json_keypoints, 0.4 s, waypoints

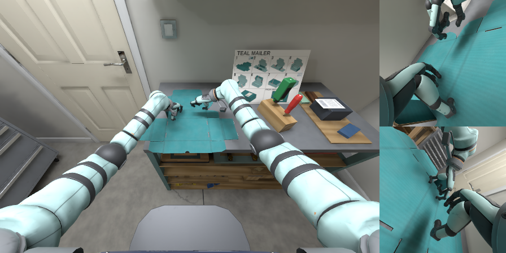R 647 -48 55, 24 17 -96, 12 97 20, 25, tips 13 14 90, 13 65 91, 5 37 62. L 633 71 6, -4 -6 -100, -89 46 0, 37, tips 13 -6 95, 13 -73 95, 5 -37 62. Base. Head 0 46. Camera 119 0 544, 63 0 -78, 0 -100 0
{"right": {"points": [617.3, -68.4, 170.0, 643.8, -69.8, 50.8, 649.2, -26.3, 59.9], "thumb": [13.2, 13.6, 90.2], "index": [13.2, 65.1, 91.4], "middle": [5.2, 36.7, 62.4]}, "left": {"points": [637.0, 77.9, 125.6, 607.6, 83.7, 6.0, 658.0, 57.7, 5.8], "thumb": [12.6, -5.6, 94.9], "index": [12.8, -73.4, 95.3], "middle": [5.2, -36.5, 62.0]}, "base": [0.0, 0.0, 0.000], "head": [0.001, 0.803]}

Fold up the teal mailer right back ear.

{"right": {"points": [614.9, -68.4, 203.5, 629.1, -78.7, 82.7, 642.6, -36.4, 89.0], "thumb": [13.6, 13.2, 90.8], "index": [12.8, 65.1, 91.4], "middle": [5.2, 36.2, 62.2]}, "left": {"points": [636.9, 78.2, 124.6, 607.5, 83.9, 4.9, 658.2, 57.7, 4.8], "thumb": [12.6, -4.9, 94.4], "index": [13.0, -72.8, 95.4], "middle": [5.2, -36.5, 62.1]}, "head": [0.003, 0.803]}
